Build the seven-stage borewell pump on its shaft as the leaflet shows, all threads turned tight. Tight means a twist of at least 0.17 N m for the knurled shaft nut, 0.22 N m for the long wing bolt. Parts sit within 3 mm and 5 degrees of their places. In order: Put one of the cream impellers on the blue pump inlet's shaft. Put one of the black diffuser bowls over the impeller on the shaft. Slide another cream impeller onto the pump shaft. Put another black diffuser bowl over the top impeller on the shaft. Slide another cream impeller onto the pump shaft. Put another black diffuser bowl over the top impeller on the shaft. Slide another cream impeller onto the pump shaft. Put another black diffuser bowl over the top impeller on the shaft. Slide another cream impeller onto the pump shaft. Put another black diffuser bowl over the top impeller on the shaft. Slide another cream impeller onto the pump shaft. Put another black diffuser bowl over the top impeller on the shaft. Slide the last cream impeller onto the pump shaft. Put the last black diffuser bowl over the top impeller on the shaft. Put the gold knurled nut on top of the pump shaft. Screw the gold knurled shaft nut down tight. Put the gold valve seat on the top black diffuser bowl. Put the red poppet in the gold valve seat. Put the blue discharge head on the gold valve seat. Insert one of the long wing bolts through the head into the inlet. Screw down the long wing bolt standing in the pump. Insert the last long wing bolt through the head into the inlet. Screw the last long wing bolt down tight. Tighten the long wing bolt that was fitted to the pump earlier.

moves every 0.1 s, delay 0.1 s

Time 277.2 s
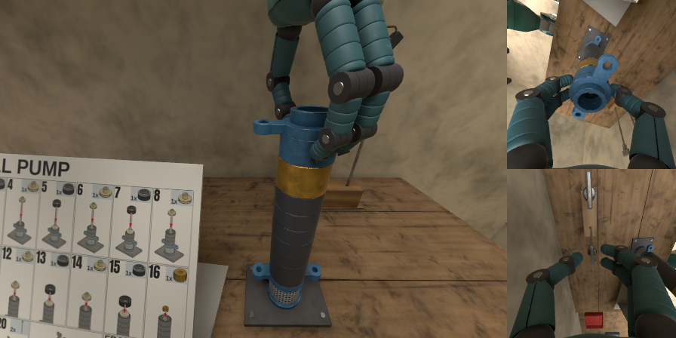C529 R548516352500600500502500400026t500478645i512521646m488521647e584463287 L512512293511599503463501593050t500533645i512467646m488466646e431446287 E500529

hold
hold
Rt500504501i500496501m500494500
hold
Rt500504500i500496500m500494499
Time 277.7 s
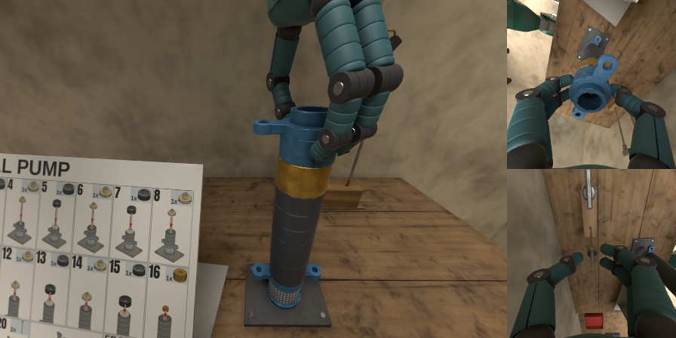C529 R547516352500600500502500400020t500481646i512519647m488517647e584463287 L512512293511599503463501593050t500533645i512467646m488466646e431446287 E500529

Rt500506500i500494500m500494500
Rt500506500i500494500m500494500
Rt500505500i500495500m500495500
Rt500505500i500494500m500494500
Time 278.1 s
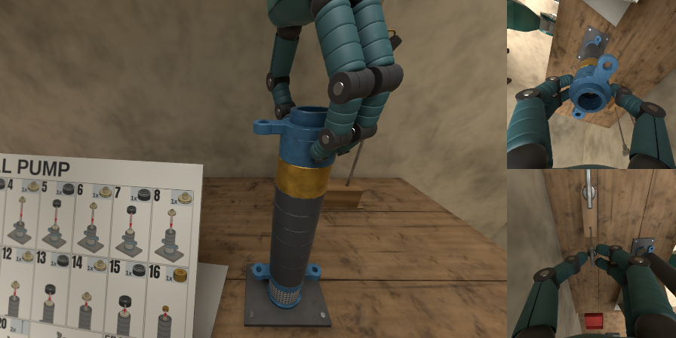C529 R547516352500600500502500400008t500487646i512513647m488511647e584463287 L512512293511599503463501593050t500533645i512467646m488466646e431446287 E500529

Rt500505500i500494500m500494500
Rt500503500i500494500m500497500
Rt500506497i500495498m500494497
Rt500519490i500486493m500485493
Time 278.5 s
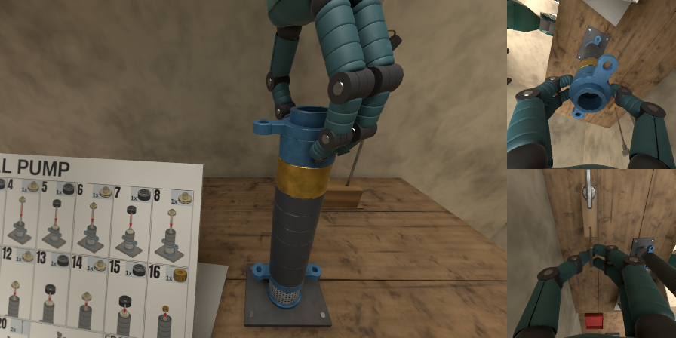C529 R547516352500600500502500400003t500489646i512509648m488508647e584462287 L512512293511599503463501593050t500533645i512467646m488466646e431446287 E500529

Rt500530481i500478487m500476487
Rt500532478i500475486m500474485
Rt500532479m500474485
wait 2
R500496500 Lt500492499i500507499m500507499
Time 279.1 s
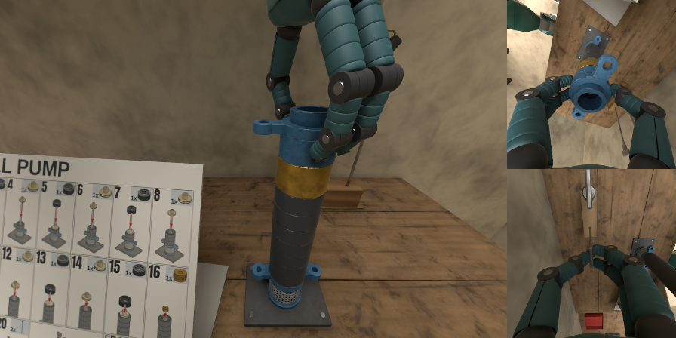C529 R547516352500600500502500400000t500491645i512508646m488507647e584463287 L512512293511599503463501593050t500533645i512467646m488466646e431446287 E500529

R500491500 L500501500t500501500i500501500m500501500
R500483500 L500500500t500501500i500499500m500499500
R500474500 L499499500t500502500i500497500m500497500
R500465499 Lt500503500i500496500m500496500
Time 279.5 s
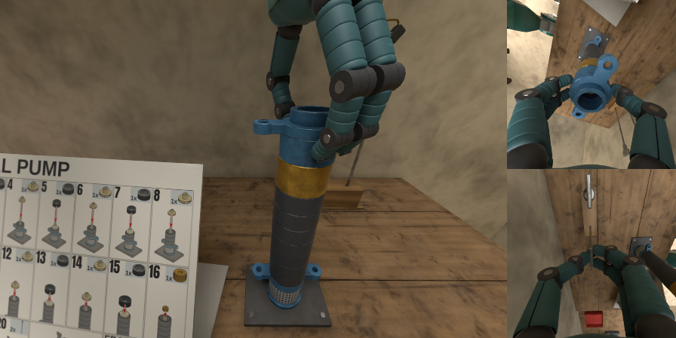C529 R547509352500600500501500400000t500491645i512508646m488507647e584459287 L512512293510599503462501593054t500536645i512465646m488464646e431446287 E500529

R499459497 Lt500508500i500492500m500492500
R497458493 L500500500t500510500i500491500m500491500
R496458489e499476496 Lm500494500
R493459483499500500500 Lm500497500
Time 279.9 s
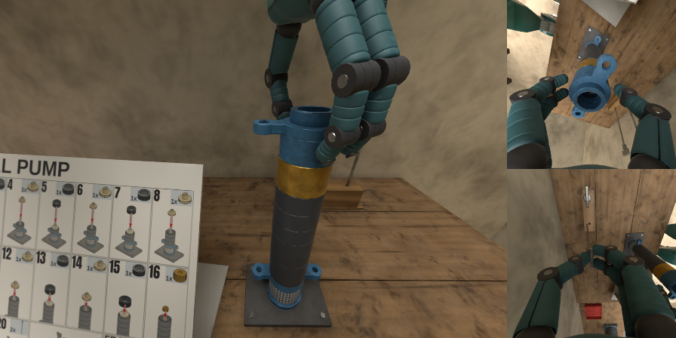C529 R546490349500600500501500400000t500491645i512508646m488507647e583450285 L512512293511599503463501593072t500545645i512456647m488456647e431446287 E500529

R491458478 L500499500
R489458474499500500500e504472491 L500491500
R488457472e503463487 L500482500
R487457470499500500500e501460484 L500478499
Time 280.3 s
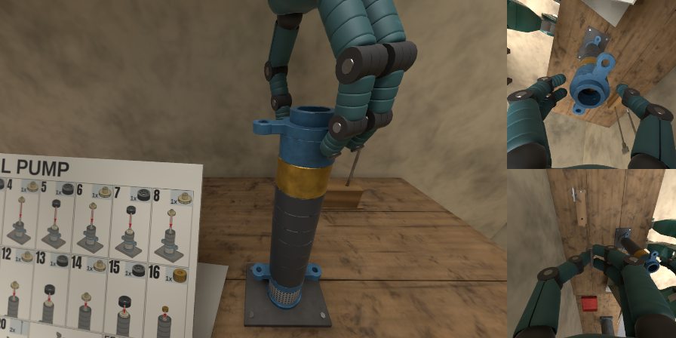C529 R542471338500600499501499400000t500491645i512508646m488507647e584437281 L512508293511599503463501593074t500546645i512455646m488455647e431444286 E500529

R487458470e499462483 L498477500501499500500
R487459470498500500500e496465483 L491475504501497500500
R487459470e493463481 L483473508501494499500
R486460468e494466480 L469481514502490497500e467489489
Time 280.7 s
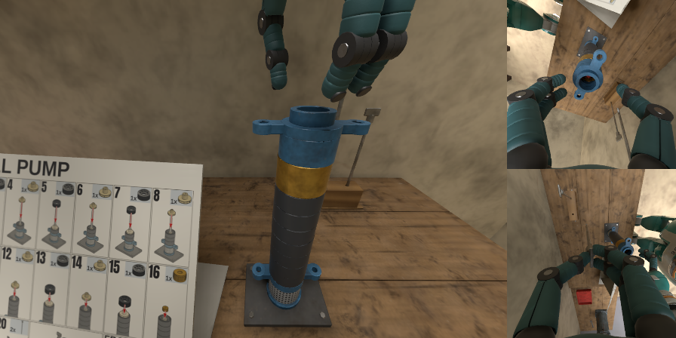C529 R536453325500600498501498400000t500491645i512508646m488507647e583420273 L508496294511599505458500591074t500546645i512455646m488455647e427438284 E500529

R486461466499500500500e494469479 L457491519504486496500e455494486
R485465465e495475481 L452499521504485496500e452501484
R484470464498500500500e496482485 L451506521503485497500e454506483
R485475463e499485486 L452507522504484497500e457506480
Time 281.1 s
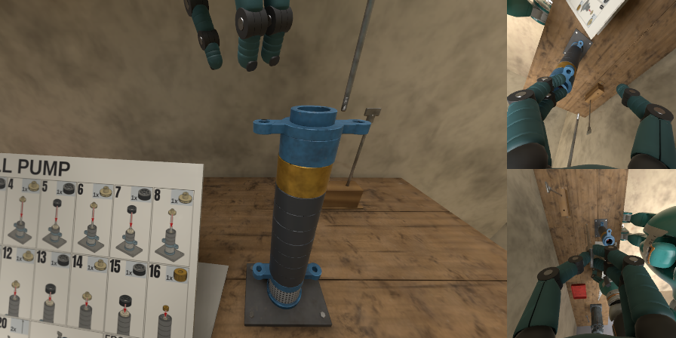C529 R531439311500600497501497400000t500491645i512508646m488507647e582411267 L490495302515598512441499581074t500546645i512455646m488455647e412438279 E500529

R486484464e501488487 L452509522504484497500e459507479
R487490469e502491489 L453509521504485496500e462507477
R489495475499501500500e501494493 L453510521504485497500
R493496483 L452509522504484497500
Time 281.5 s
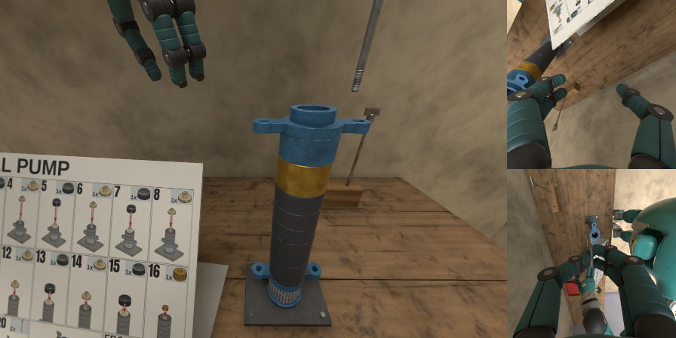C529 R524432295500600496500496400000t500491645i512508646m488507647e582404260 L466499313516596523422498562074t500546645i512455646m488455647e390441267 E500529

R496500491 L453510521504484496500
L453511521504485496500
L455510521504486497500
L462508518503489498500
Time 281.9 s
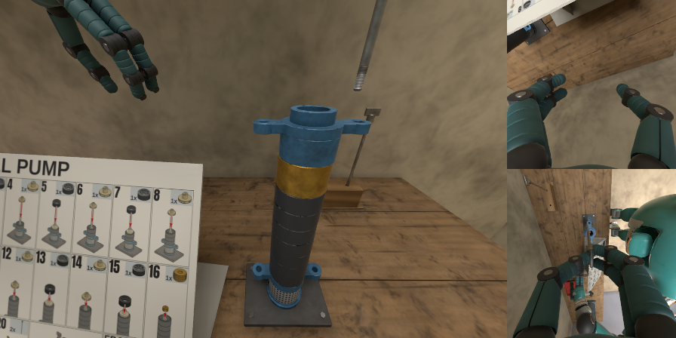C529 R523432293500600496500496400000t500491645i512508646m488507647e582404259 L448503321515594531411500545074t500546645i512455646m488455647e381444259 E500529

L472506513502493499500
L485503507501496500500
hold
L500500500500500500500
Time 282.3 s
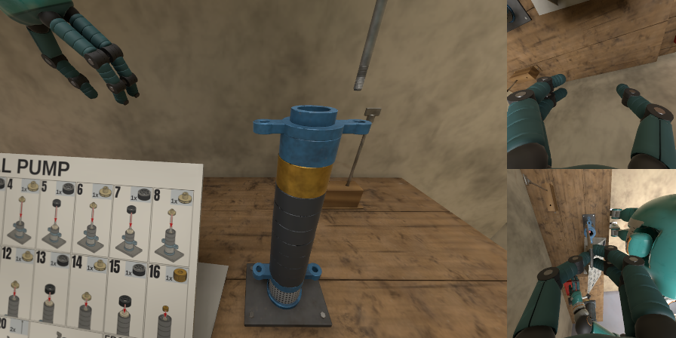C529 R523432293500600495500495400000t500491645i512508646m488507647e582404259 L437505325513593535407500536074t500546645i512455646m488455647e376446253 E500529

Rt500531480i500475486m500473484
R500499500
R500500499
R500502498
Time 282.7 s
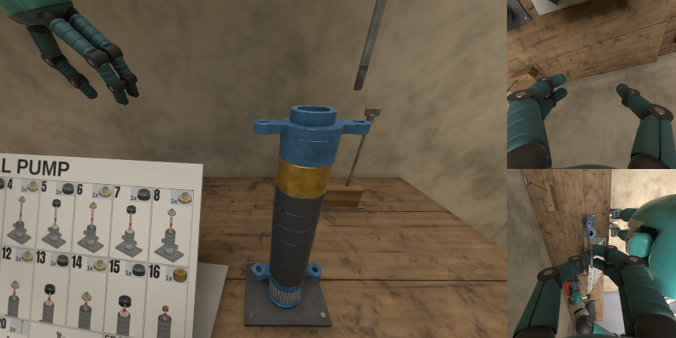C529 R523432293500600495500495400000t500491645i512508646m488507647e582404259 L437505325514593535407500536074t500546645i512455646m488455647e376446253 E500529

R501505497
R501507495
R501508494
R501509494
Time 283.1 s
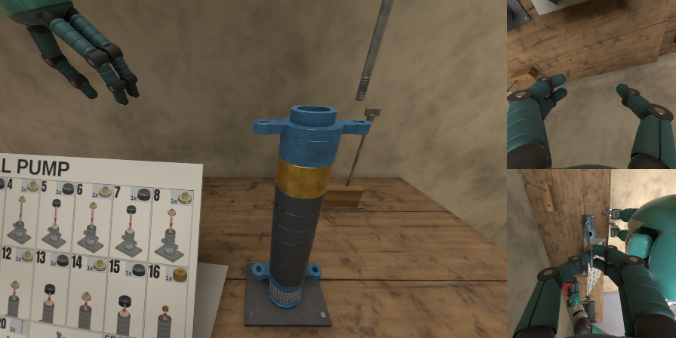C529 R524435291500600495500495400000t500491645i512508646m488507647e584405259 L437505325514593535407500536074t500546645i512455646m488455647e376446253 E500529

R501509496
R500510498
R500512500
R500515501e504502500
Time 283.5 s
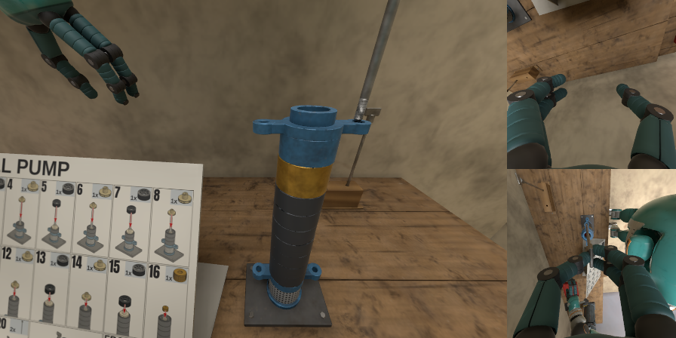C529 R524440290500600495500495400000t500491645i512508646m488507647e587407259 L437505325514593535407500536074t500546645i512455646m488455647e376446253 E500529

R500519501
R502526502499500501500
R503533504498500501500
R503539506498500501500e510514508
